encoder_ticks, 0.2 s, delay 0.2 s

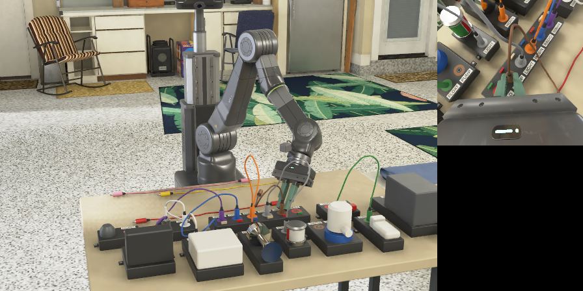R joints -20 40 88 -47 50 101, 648 37 50, 38 -46 -81, -77 -63 0, 13. Torso joints 329. Base. Camera 2095 -544 710, -92 25 -30, 27 96 -1
1818,2503,3045,1513,2615,3203,13,329,0,0,2048

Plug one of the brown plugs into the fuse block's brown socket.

1820,2498,3034,1543,2624,3171,24,328,0,0,2048
